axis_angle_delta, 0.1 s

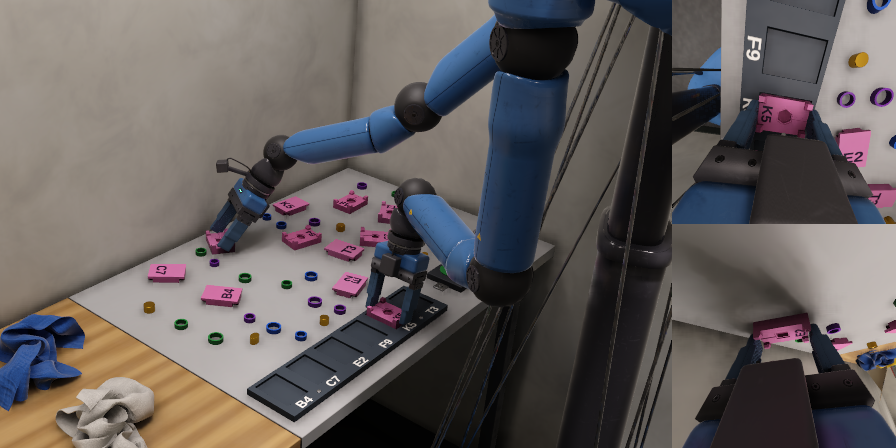R 704 -124 25, 46 35 -82, -60 80 0, 69. L 288 21 29, 9 23 -97, 94 -35 0, 69. Base. Camera -34 1447 966, 26 -85 -46, -95 -32 5

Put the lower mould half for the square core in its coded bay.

right position: 0.0 0.0 -0.1; rotation: 0.20 0.98 0.00 0.1; gripper: 6.6
left position: 0.0 0.0 -0.1; gripper: 8.4
base: 0.0 0.0 0.0
